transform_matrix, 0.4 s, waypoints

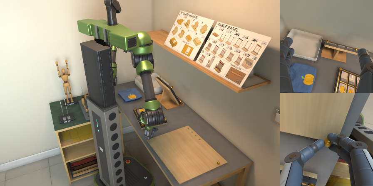R 156 -204 38, 0 0 -100, -100 -8 0, 5, tips 0 -12 145, 12 11 146, -12 11 147. L 474 323 517, 82 -18 -55, -14 -98 11, 126, tips 0 75 145, 12 -74 147, -12 -74 147. Base. Camera -790 -1274 1268, 54 67 -50, 77 -64 -3
right matrix: 0.079 -0.997 -0.003 0.156 -0.997 -0.079 -0.001 -0.204 0.001 0.003 -1.000 0.038; gripper: 0.005; thumb: 0.000 -0.012 0.145; index: 0.012 0.011 0.146; middle: -0.012 0.011 0.147
left matrix: 0.561 -0.144 0.815 0.474 0.010 -0.983 -0.181 0.323 0.828 0.109 -0.550 0.517; gripper: 0.126; thumb: 0.000 0.075 0.145; index: 0.012 -0.074 0.147; middle: -0.012 -0.074 0.147
base: 0.000 0.000 0.000

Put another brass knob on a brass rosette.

right matrix: 0.201 -0.979 -0.002 0.206 -0.979 -0.201 -0.002 -0.082 0.001 0.003 -1.000 0.099; gripper: 0.000; thumb: 0.000 -0.004 0.142; index: 0.012 0.005 0.144; middle: -0.012 0.005 0.145
left matrix: 0.560 -0.145 0.816 0.474 0.010 -0.983 -0.181 0.323 0.828 0.110 -0.550 0.516
